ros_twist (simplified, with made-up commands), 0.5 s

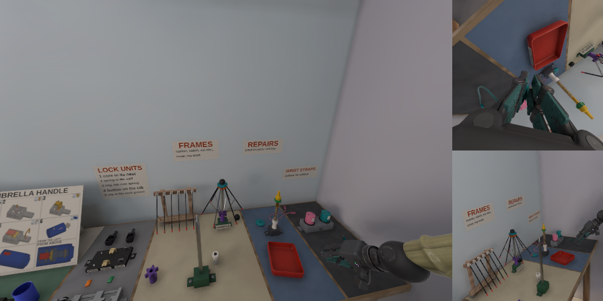R 681 -163 145, 50 45 -74, 16 79 60, 10. Base. Camera 136 36 708, 87 36 -33, 38 -92 0

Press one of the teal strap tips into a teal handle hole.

twist: {linear: {x: 0.134, y: -0.016, z: 0.008}, angular: {x: -0.43, y: -0.26, z: 0.50}}
gripper: {position: 0.000}
cmd_vel: {linear: {x: 0.000, y: 0.000}, angular: {z: 0.000}}
